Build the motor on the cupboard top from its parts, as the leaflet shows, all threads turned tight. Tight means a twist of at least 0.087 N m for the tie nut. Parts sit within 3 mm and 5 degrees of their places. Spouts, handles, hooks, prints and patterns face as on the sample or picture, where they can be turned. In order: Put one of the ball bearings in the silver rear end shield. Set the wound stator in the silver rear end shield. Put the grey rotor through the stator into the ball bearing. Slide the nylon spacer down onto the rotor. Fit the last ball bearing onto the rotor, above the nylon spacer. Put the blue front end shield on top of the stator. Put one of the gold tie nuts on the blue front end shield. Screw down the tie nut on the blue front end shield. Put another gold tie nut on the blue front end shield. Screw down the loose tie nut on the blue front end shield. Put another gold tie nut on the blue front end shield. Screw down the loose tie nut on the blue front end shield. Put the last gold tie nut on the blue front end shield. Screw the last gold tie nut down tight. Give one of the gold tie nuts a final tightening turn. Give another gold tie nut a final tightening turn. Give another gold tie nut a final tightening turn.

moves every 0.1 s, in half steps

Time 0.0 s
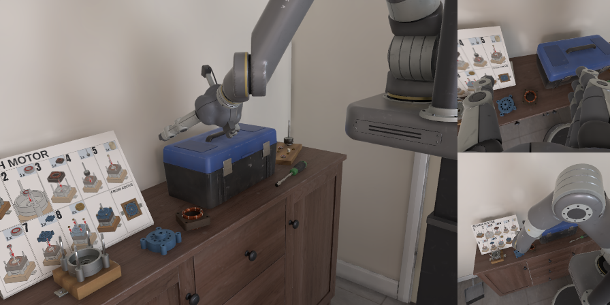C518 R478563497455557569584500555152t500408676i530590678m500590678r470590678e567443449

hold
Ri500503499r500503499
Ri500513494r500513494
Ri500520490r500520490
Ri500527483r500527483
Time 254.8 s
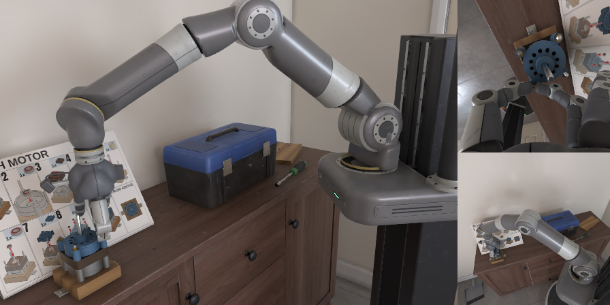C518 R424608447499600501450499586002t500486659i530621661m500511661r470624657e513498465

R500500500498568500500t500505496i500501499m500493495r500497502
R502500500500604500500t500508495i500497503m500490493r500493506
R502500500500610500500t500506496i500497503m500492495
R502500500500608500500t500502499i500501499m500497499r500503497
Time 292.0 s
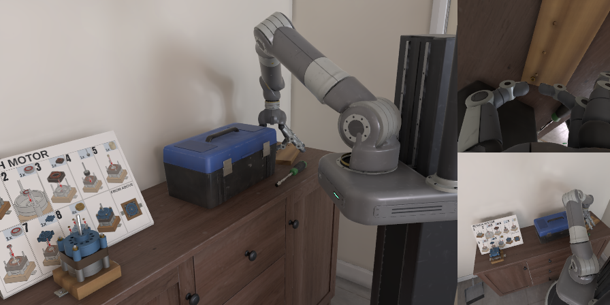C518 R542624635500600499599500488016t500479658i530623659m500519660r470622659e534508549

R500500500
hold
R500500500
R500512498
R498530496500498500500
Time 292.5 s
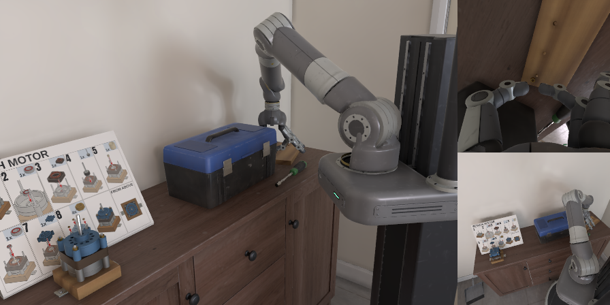C518 R542625635500600500599500488016t500479658i530623659m500519660r470622659e534508549

R498536498500496500500
R500530500
R500516500
hold
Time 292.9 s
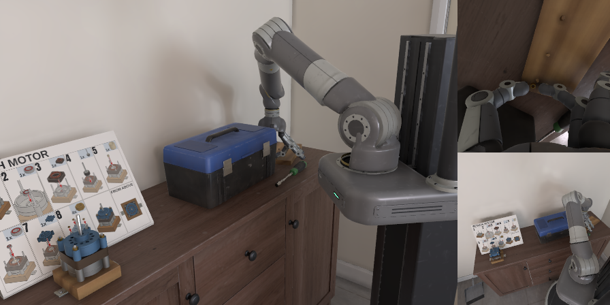C518 R542632635500600500600500490016t500479658i530623659m500519660r470622659e533511551

hold
Rt500505500i500502498m500495500r500502498
hold
Rt500505500m500495500
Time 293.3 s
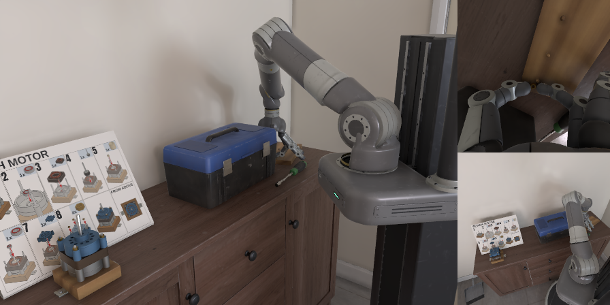C518 R542632635500600500599500490009t500483658i530622659m500515660r470621660e533511551

Rt500504500m500495500r500503497
Rt500503500m500495500
Rt500504500m500495500
Rt500500499m500499499
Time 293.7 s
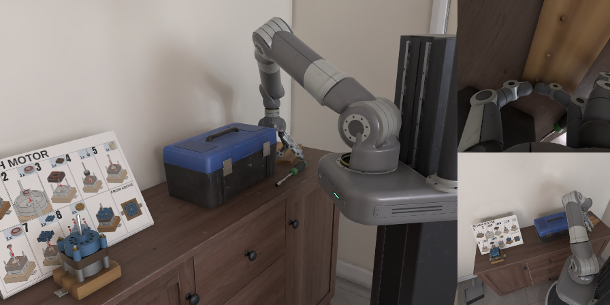C518 R542632635500600500599500490003t500485659i530622660m500512661r470621661e533511551

Rt500502498i500500499m500496497r500501499
Ri500497502r500499501
R500494498t500503498i500497503m500495498r500497502
R500486498i500498502r500497503
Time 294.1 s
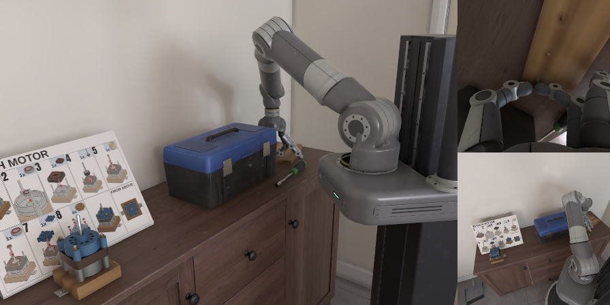C518 R542631635500600500599500490003t500485658i530616664m500511660r470618663e533511551

R500480500t500504498i500498501m500494497r500495503
R500476500i500496503m500493497r500492506
R500458500t500505497i500496503m500492496r500492505
R500448500i500498501r500492505
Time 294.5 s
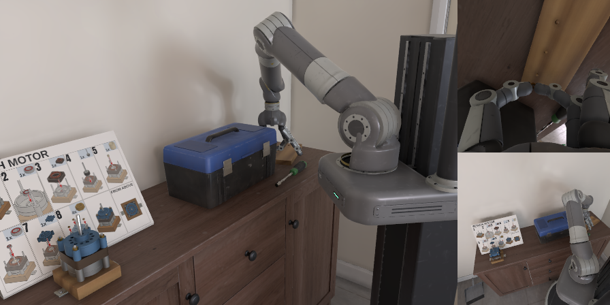C518 R542623635500600500599500490003t500485658i530610669m500511660r470609669e534508549

R500466500i500498501r500492505
Rr500492505
Rr500493504
R500500500
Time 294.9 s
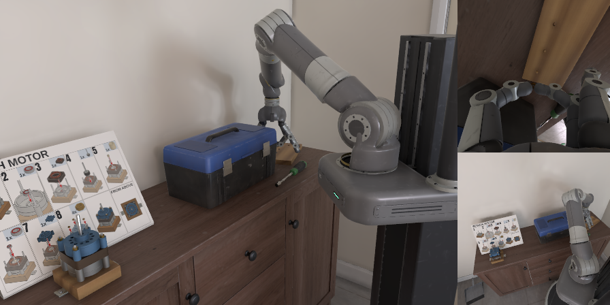C518 R542621635500600500599500490003t500485658i530603673m500511660r470600674e534506548

R500494500
R500478500r500498501
R500456500500498500500
R500428498500496500500
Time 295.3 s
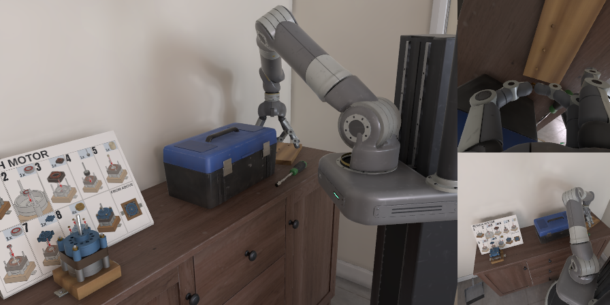C518 R542614635500600500600500491003t500485658i530603673m500511660r470598675e535503546

R500406500502494500500
R500396500506492501500
R498392496512492503500
R493392485517492506500
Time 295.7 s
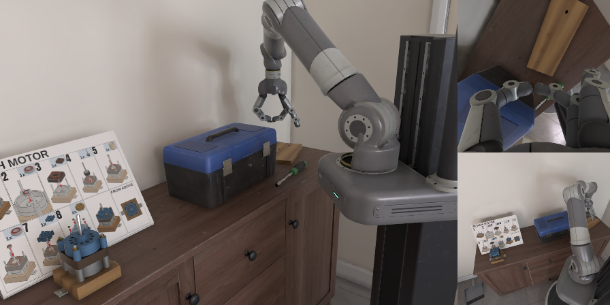C518 R541590635498600508600502497003t500485658i530603673m500511660r470598675e539492537

R485396472521490506500
R471410455525490507500
R458428439527490509500
R453448429525490509500
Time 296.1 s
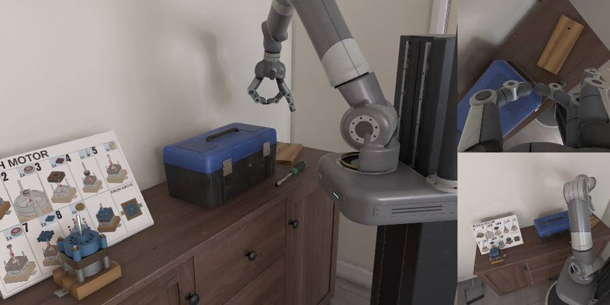C518 R534572624490596527599508506003t500485658i530603673m500511660r470598675e548476515

R453462427521490508500
R451474429519490510500
R449482428517490512500
R448486424513490511500
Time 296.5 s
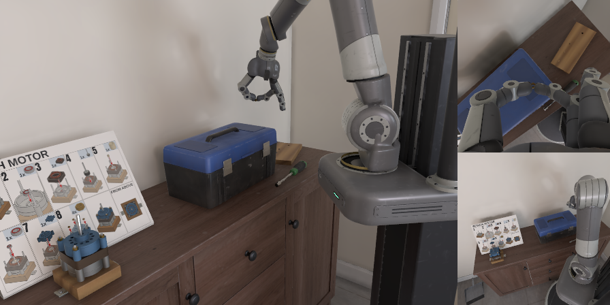C518 R523566608480590540598515515003t500485658i530603673m500511660r470598675e566466497

R442490418509488509500
R437492413505486509500e600492488
R437496413501486506500
R439498413498486504500
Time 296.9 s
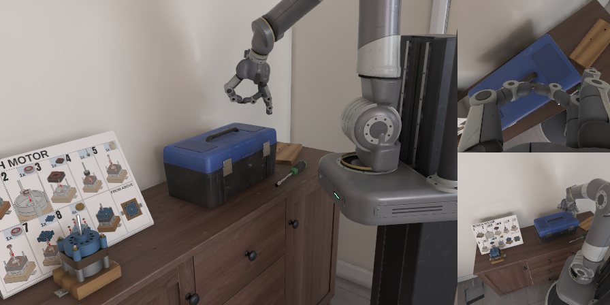C518 R508565589471587541595519526003t500485658i530603673m500511660r470598675e587464493

R435500411496484504500
R437500411496484504500
R437500411495484506500
R437500413493484505500
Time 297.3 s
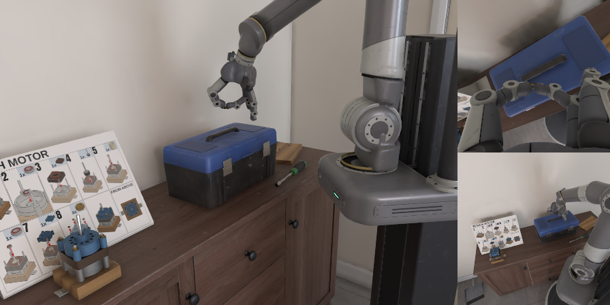C518 R494564568464587534590523537003t500485658i530603673m500511660r470598675e592464492

R437500413494484503500
R437500413494484503500
R437500413494484503500
R437500413496484504500
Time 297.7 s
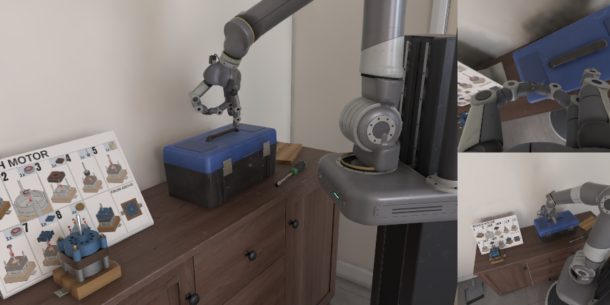C518 R479564549458587526585527546003t500485658i530603673m500511660r470598675e590464491

R437500413494484503500
R437500413494484503500
R437500413494484503500
R437500413494484503500
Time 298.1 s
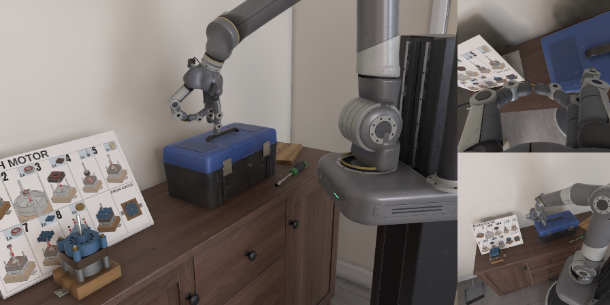C518 R465565529454587518578530555003t500485658i530603673m500511660r470598675e584463490

R435504413494484499500
R434508415492484495500
R434514415491486489500
R436520415492486483500
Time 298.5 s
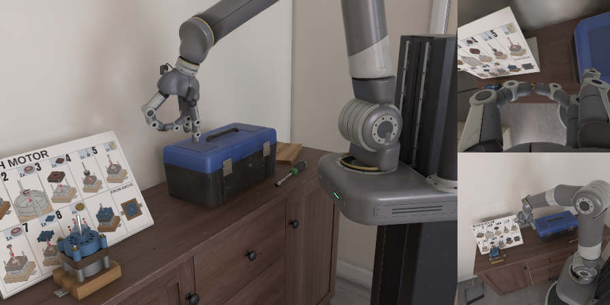C518 R451567510458591508574528561003t500485658i530603673m500511660r470598675e570464486

R436526415494486477500
R434530417495486475500
R434534417495488473500e390542456
R436538419495490471500e386552456
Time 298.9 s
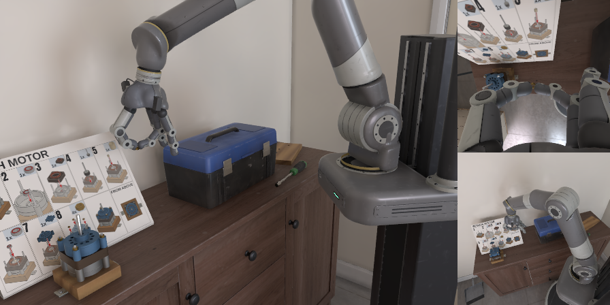C518 R437574491478597501572515568003t500485658i530603673m500511660r470598675e547471478

R436540417497488472500
R438544421499490474500
R440548423500490480500
R440548421499490486500
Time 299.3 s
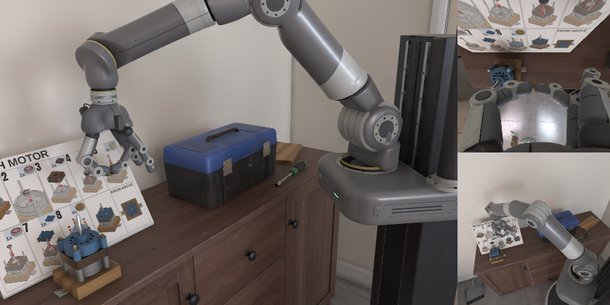C518 R423584472497600500568502573003t500485658i530603673m500511660r470598675e523487469

R442550422499492490500
R449554430500494496500
R461554448500494500500
R475550465
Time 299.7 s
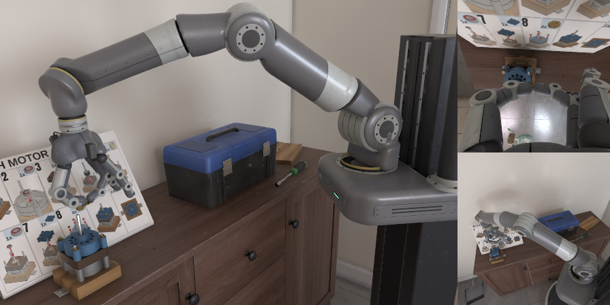C518 R413597458501600501564499577003t500485658i530603673m500511660r470598675e509503463

R487544487
R496534498
R500514502
hold
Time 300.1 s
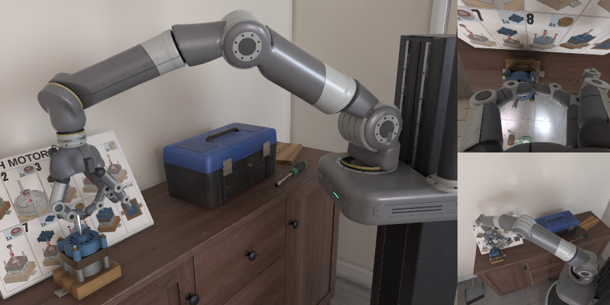C518 R412602457501600500564500577003t500485658i530603673m500511660r470598675e507507462

R500498502
hold
R500502500
R500510500
R500518500
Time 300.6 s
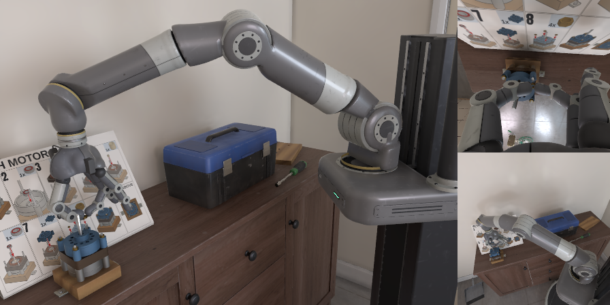C518 R412603457500600500564500576003t500485658i530603673m500511660r470598675e507507462

R500522500
R500518500
hold
hold
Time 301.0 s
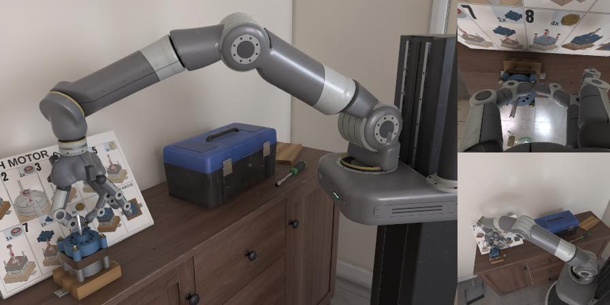C518 R412607457500600500564500577003t500485658i530603673m500511660r470598675e506508462

hold
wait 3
R500502500
R500504500
R500506500
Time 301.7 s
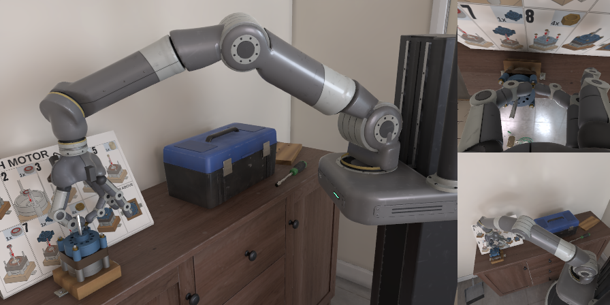C518 R412607457500600500564500577003t500485658i530603673m500511660r470598675e506508462

R500506500
hold
hold
hold
R502500500500546500500
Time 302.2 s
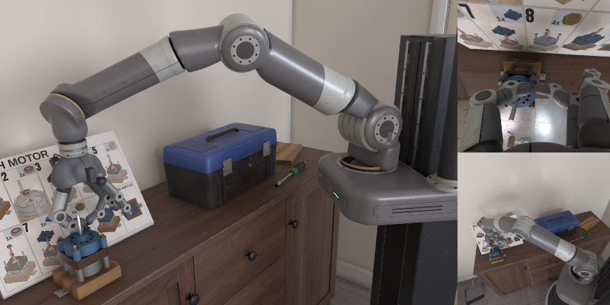C518 R412608457500600500564500576003t500485658i530603673m500511660r470598675e506509462

R502500500500592500500
R502500498500606500500
R500500498500606500500
R500502500500606500500
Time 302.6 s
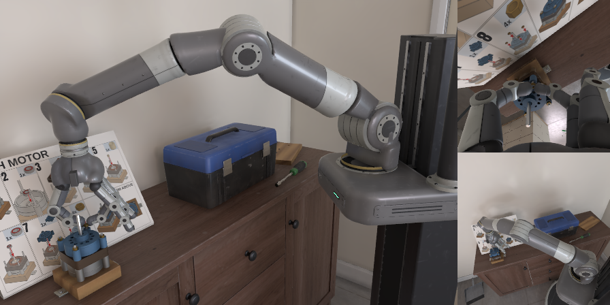C518 R412608457500600500599500510003t500485658i530603673m500511660r470598675e507510456

R500500498500600500500t500504498i500504498m500494497r500499500
R500500500500562500500t500501499i500501499m500498499
R500500500502520500500t500499500i500499500m500501500r500501500
Rt500498500i500499501m500502500r500501500
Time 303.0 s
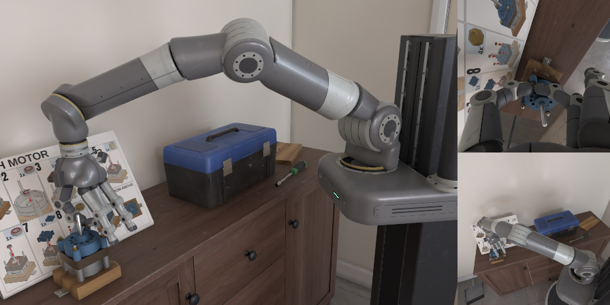C518 R412608457500600500593500462003t500485658i530604673m500511660r470598675e507512452

R500500500500500500500t500496500i500496502m500504500
Rt500497500i500506496m500504500r500510494
Ri500514490r500515491
R500498500500492500500i500515490r500516490
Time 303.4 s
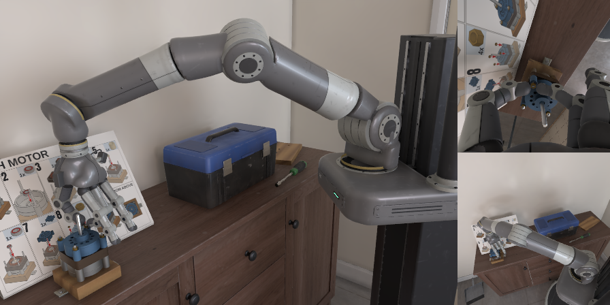C518 R412608457500600500593500462010t500482658i530608670m500515660r470606671e507512452

R500498500500452500500i500514489r500514490
R500500500500412500500i500509492r500511491
R500500502500396500500i500507494r500509493
R500500502500392500500t500505500m500496500r500506495
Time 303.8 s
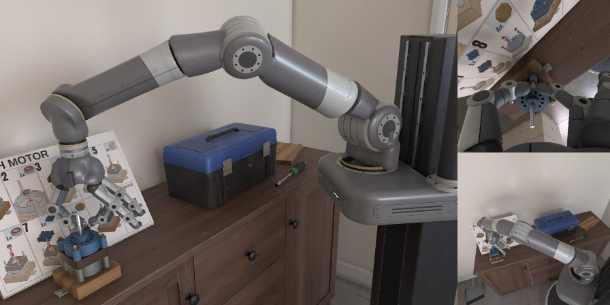C518 R412608457500600500598500518011t500482658i530623659m500515660r470622660e507510456

R500498502500392500500m500495500
R500500500500408500500t500505500m500495500
R500500500500486500500t500499500m500495500
R500500500500568500500t500500499m500499499e501504490
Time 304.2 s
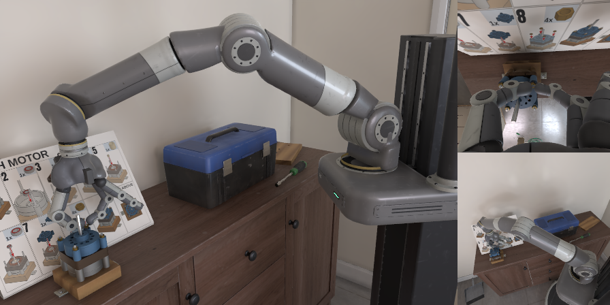C518 R412608457500600500576500565003t500485659i530625657m500511661r470625657e506509460

R500500498500602500500t500503498i500499501m500496497r500498501
R500500498500608500500t500504498i500497503m500494496r500497503
R500500498500608500500t500503498i500498502m500495497
R500500500500592500500t500501499i500500499m500499498r500501499
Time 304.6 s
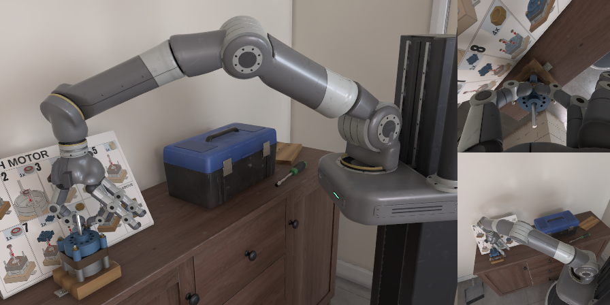C518 R412608457500600500599500489004t500485658i530623659m500512661r470623659e507511454

R500500500500514500500t500499500i500502498m500501500r500502498
R500500500500432500500m500502500
R500500502500398500500m500502500
R500500502500392500500t500504500m500496500
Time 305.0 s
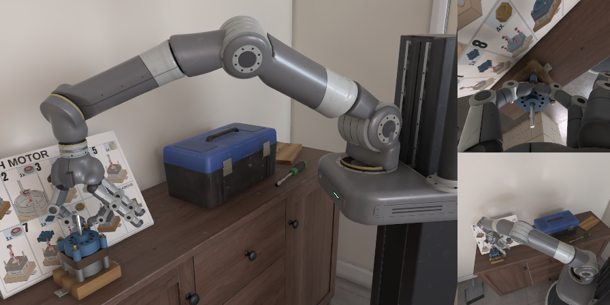C518 R412608457500600500598500518006t500484658i530622660m500513660r470625657e507510456

R500500500500392500500t500505500m500495500
R500500502500408500500t500501500m500495500
R500500500500484500500t500502498i500502498m500497497r500499501
R502500500500566500500t500505496i500499501m500493494r500494505
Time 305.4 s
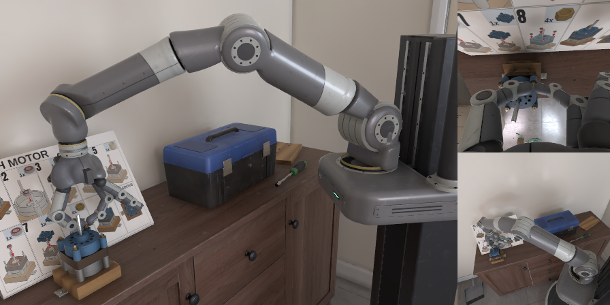C518 R412608457500600500576500566003t500485659i530622660m500512661r470625657e506509460

R502500498500604500500t500508495i500495504m500489492r500493506
R500500500500610500500t500506496m500491495r500496504
R500500500500608500500t500502499i500501500m500497499r500502498
R500500500500592500500t500499500i500504497m500501500r500505496e502508482
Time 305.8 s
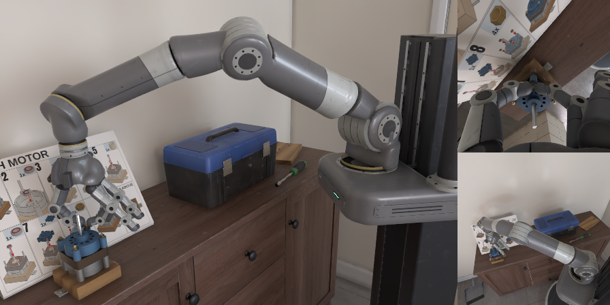C518 R412608457500600500599500489004t500485659i530618663m500512661r470620661e507512454

R500500500500514500500t500498500m500502500
R500500500500432500500
R500498502500398500500t500499500i500502499m500502500
R500498500500392500500t500505499i500504497m500495499r500500499
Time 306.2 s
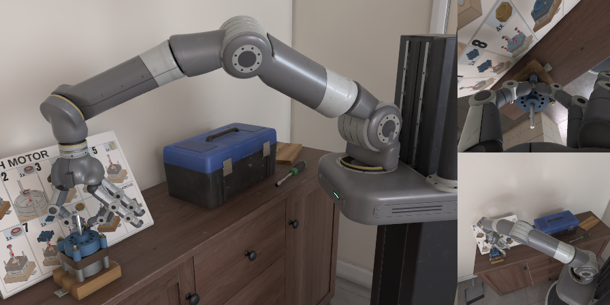C518 R412609457500600500598500518007t500483659i530622660m500514661r470624657e506510456

R500500500500392500500t500506499
R500500502500406500500m500495500
R500502502498486500500t500502498i500501499m500497498r500503497
R502502500500568500500t500504496i500495504m500492495r500502499
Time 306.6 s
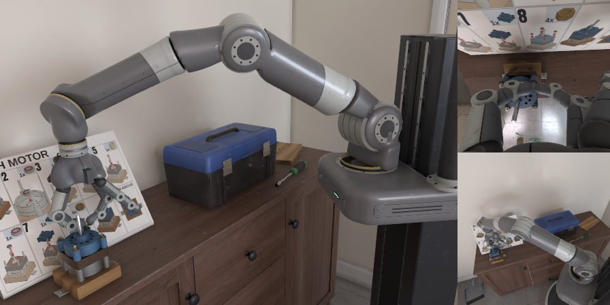C518 R412608457500600500576500565003t500485659i530624657m500512661r470620661e506509460

R502502500500602500500t500507495i500493506m500488492r500498502
R500500500500608500500t500506497i500495504m500491495r500496503
R500500500500610500500t500502499i500502498m500497499r500499501
R500500500500594500500t500499501i500505495m500501501r500501499
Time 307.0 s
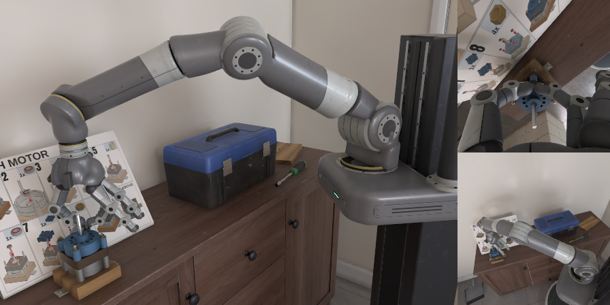C518 R412609457500600500599500489002t500485659i530619662m500511660r470617663e507511454

R500500500500514500500t500497500i500505496m500503500
R500500502500432500500
R500498502500396500500t500498500r500503498e496486536
R500498500500390500500t500506499m500495499r500508493
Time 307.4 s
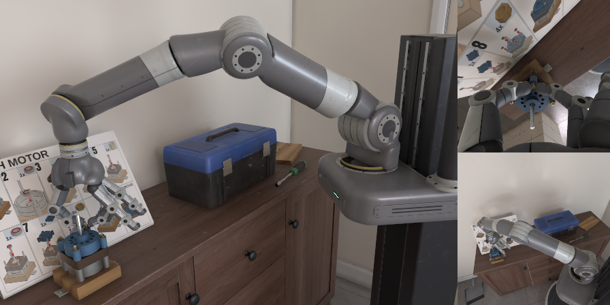C518 R412609457500600500598500518007t500483659i530624657m500514660r470617664e507510456

R498498500500392500500
R500500500500408500500i500501500m500495500
R502502500500486500500t500501498m500497498
R502502500500568500500t500504496i500496503m500493495r500496503
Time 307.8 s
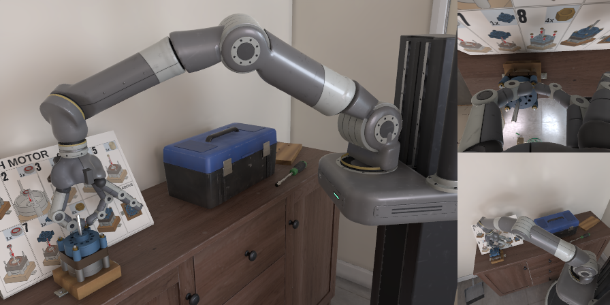C518 R412608457500600500576500566002t500486659i530625657m500511661r470624657e506509460

R502502500500604500500t500506495i500492506m500489493r500493506
R500500500500608500500t500506497m500491495r500495504
R500500500500608500500t500502499i500504496m500497498r500502499
R500500500500600500500t500499500m500501500r500505496
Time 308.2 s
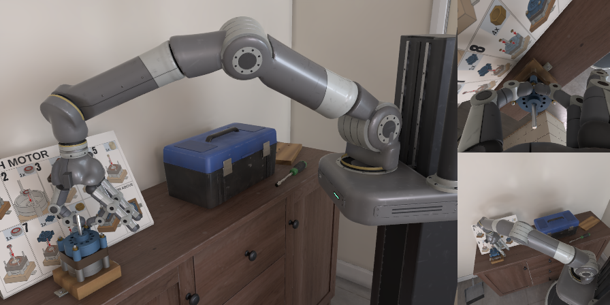C518 R412609457500600500599500489002t500486658i530613666m500511660r470619662e507512454

R500500500500560500500t500497500i500508493m500502500r500505496
R500500500500520500500i500508493
R500498500t500499500i500507494m500502500
Ri500505496
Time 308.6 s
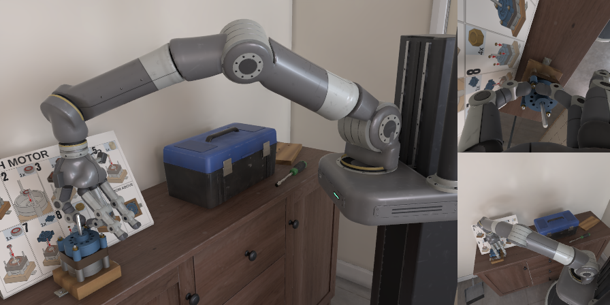C518 R412609457500600500593500462007t500483658i530617663m500513660r470624657e507513452

Ri500505496
Ri500505496
R500500500500474500500t500501500i500505495r500500499
R500500500500430500500
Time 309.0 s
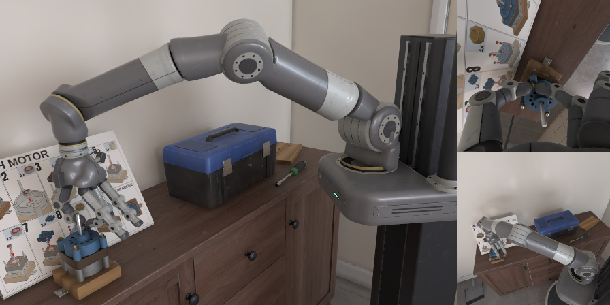C518 R412609457500600500596500470007t500484658i530622660m500514660r470624658e507512452

R500500502500402500500i500504496r500501498
R500500504500394500500i500503497r500503497
R500500502500392500500t500505500i500504496m500495500
R500498500500392500500
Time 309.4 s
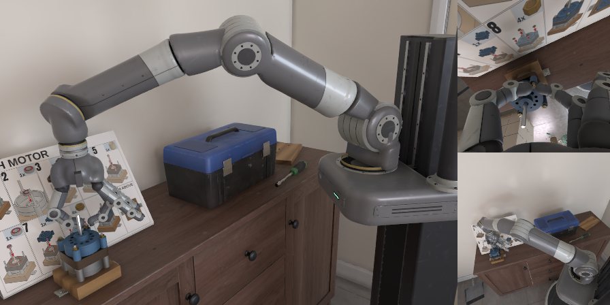C518 R412609457500600500588500548005t500485658i530620661m500513660r470620661e506510458

R500498500500442500500t500500499m500495500
R502500500500532500500t500502498m500497498e500500500
R502500500500592500500t500504496i500502498m500493495r500502498
R500500498498608500500t500508495i500498502m500490493r500498502
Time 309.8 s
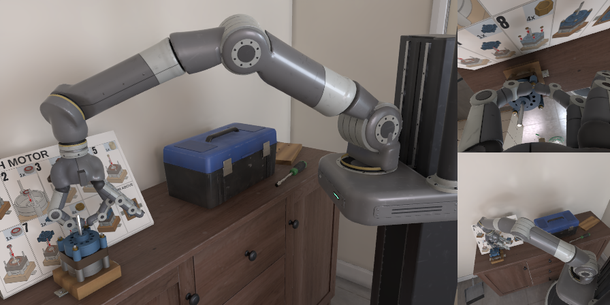C518 R412608457500600500591500541002t500485659i530619662m500511661r470620661e506510459

R500500498500608500500t500504498i500500501m500495497r500499501
R500500498500608500500t500499500i500502498m500500501r500502498
R500500500500556500500t500498500m500501500
R500500500500468500500t500497500m500502500
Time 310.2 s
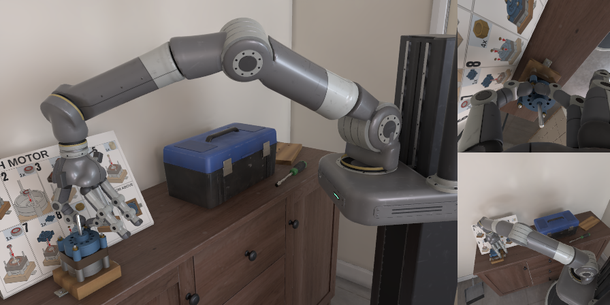C518 R412609457500600500597500474003t500485658i530616664m500511661r470617664e507512453

R500500502500410500500i500504496m500503500r500504497
R500500502500392500500t500500499i500507494m500502500r500506495
R500498502500392500500t500506499i500509492m500494499r500508493
R500498500500392500500
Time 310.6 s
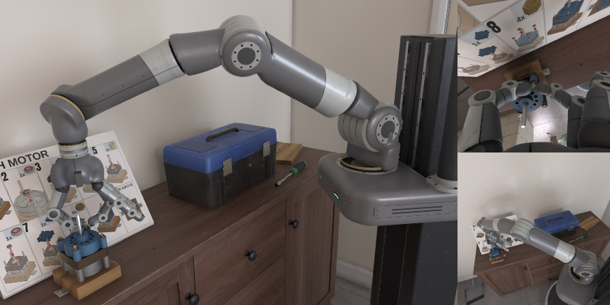C518 R412609457500600500588499548005t500484658i530618663m500513661r470620661e506510459

R500500500500442500500t500502500m500494499
R500502500500532500500t500502498i500504496m500496496r500502498
R502502500500590500500t500505496i500500499m500492494r500498501
R500502500500606500500t500507495i500496503m500488492r500494505
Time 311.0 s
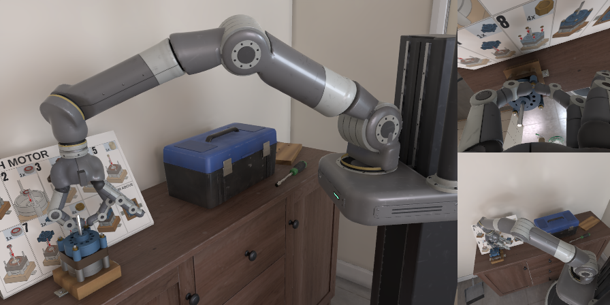C518 R412609457500600500591500541002t500485658i530618663m500511661r470620661e506510458

R500500500500608500500t500503498i500500501m500494497r500499501
R500500500500610500500t500500501i500505496m500500501r500505496
R500500500500558500500t500498501m500502501r500506495
R500500500500468500500t500497500i500502498m500503500e499492514
